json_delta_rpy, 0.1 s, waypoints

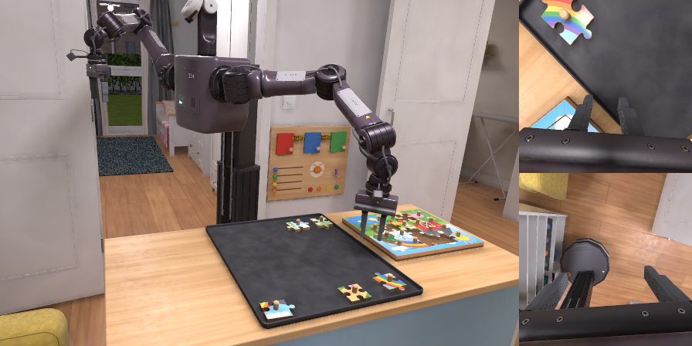R 367 -248 384, 0 0 -100, 0 -100 0, 110. L -49 716 85, 0 -1 -100, 45 -89 1, 36. Base. Camera 866 1263 547, -63 -72 -28, -76 65 5

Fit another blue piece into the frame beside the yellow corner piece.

{"right": {"position": {"x": -0.2, "y": 0.5, "z": 0.2}, "rotation": {"roll": 0.1, "pitch": 0.0, "yaw": 0.0}}, "left": {"position": {"x": 32.4, "y": 1.7, "z": -0.2}, "rotation": {"roll": 0.1, "pitch": 0.3, "yaw": 0.1}}, "base": {"forward": 0.1, "left": -0.2, "turn_left": 0.0}}
